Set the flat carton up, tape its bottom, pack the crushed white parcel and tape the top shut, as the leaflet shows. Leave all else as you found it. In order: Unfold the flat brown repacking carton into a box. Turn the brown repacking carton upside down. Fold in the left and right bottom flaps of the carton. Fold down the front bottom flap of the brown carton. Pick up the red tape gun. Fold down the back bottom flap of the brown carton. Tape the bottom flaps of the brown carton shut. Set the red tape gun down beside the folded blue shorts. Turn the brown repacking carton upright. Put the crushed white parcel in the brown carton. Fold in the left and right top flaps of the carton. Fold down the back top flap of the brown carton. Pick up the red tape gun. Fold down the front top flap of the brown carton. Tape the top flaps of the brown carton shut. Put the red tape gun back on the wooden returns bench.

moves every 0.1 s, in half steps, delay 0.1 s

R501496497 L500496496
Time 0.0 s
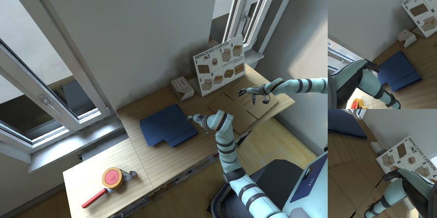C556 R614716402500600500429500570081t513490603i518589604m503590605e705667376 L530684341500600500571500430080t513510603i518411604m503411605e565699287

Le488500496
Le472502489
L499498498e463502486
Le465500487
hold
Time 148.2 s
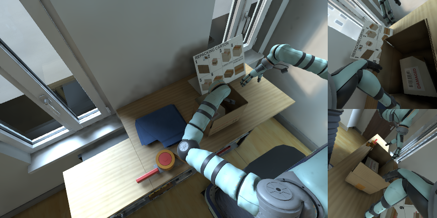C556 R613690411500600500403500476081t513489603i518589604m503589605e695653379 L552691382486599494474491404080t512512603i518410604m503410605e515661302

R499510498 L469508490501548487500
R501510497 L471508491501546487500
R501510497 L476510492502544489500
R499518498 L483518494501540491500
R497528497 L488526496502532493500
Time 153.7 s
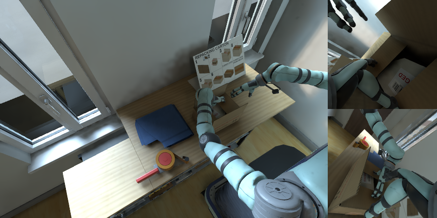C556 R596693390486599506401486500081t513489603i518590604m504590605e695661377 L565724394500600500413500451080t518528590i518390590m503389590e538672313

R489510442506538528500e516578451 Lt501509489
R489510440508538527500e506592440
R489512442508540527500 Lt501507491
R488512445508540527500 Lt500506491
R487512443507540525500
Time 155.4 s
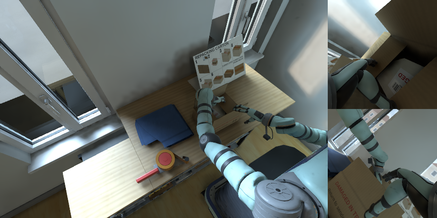C556 R590699362457582538440443556081t513489603i518590604m504590605e690707328 L565724394500600500413500450080t515532588i518390590m504389590e538672313

Rt547566476i503525483m500526491
Rt520577461i504524482m500531483
Rt491563464i503516486m500520487
Ri502508492m500510492 Lm500503502
Rt483515493m500505495 Lt501506494
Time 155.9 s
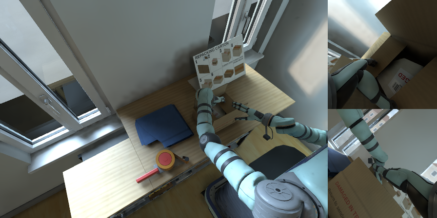C556 R589699362457582538440443556030t559579566i522618585m504624590e690707328 L565724394500600500413500451080t516532588i518390590m504389591e538672313

Rt491505499i500502497
R499504498i500502497m500503497
R499516498t498501500i500501498
R499528498 Lt501505494
R499540496t501500500
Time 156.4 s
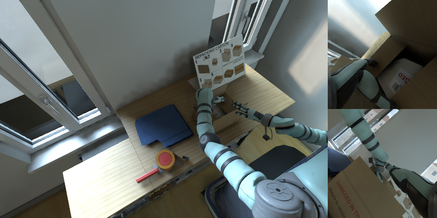C556 R589702362457582538440443556025t547587563i522620581m504629586e691707327 L565724394500600500413500451080t516532588i518390590m504389591e538672313

R499548498e518496496 Lm500504501
R499550498
R499542498
R500528500t499501500 Lt501505495
R499518503i500499501 Lm500502502
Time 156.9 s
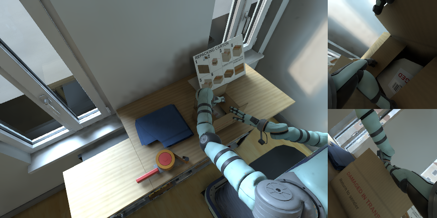C556 R589713362457582539440442556026t548587563i523621580m504629586e694706325 L565724394500600500413500451080t516532588i518390590m504390590e538671313

R496516506i500499502
R493514511499500496500i500497504m500498503
R491510516i500496506m500497504
R490510519i500495508m500496506
R488510519i500494509m500495507
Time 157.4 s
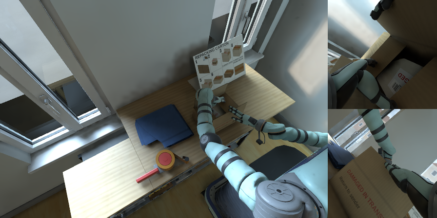C556 R588716364456581540440441554030t547587562i523626574m504634578e694706326 L565724394500600500413500451080t516532588i518390590m503390591e539671314

R488510519i500492510m500494508 Lm501501502
R490510519i500490513m500493509 Lt501505496
R490512519495500493500i500489513m500493509 Lm501501501
R490512519493500492500m500492509
R489510517492500490500i499488513m500491510
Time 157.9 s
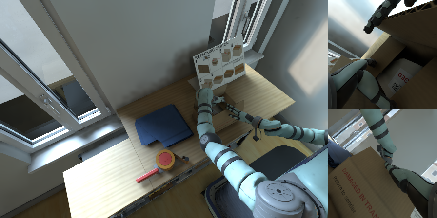C556 R586716369457581539440441554028t547587562i523625576m504632582e691706330 L565724394500600500413500451080t516532588i518390590m503390592e539671314

R492510514491500488500m500491510 Lt499504496
R493510511491500488500i500489511 Lt500504496
R495510510492500490500i500489511e489494523
R496510508493500492500e492494520 Lm501500500
R497510503
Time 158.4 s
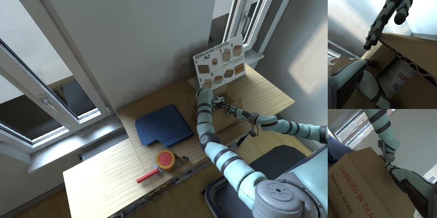C556 R584717374461585535437448558023t547587562i522620581m503627588e688705335 L565724394500600500413500451080t516532588i518390590m504390591e538671313

R500508500496500495500i501491509
Lt500504497
R501506497i501492508 Lm500500501
Rm501497503 Lt498504497
Lt499503496
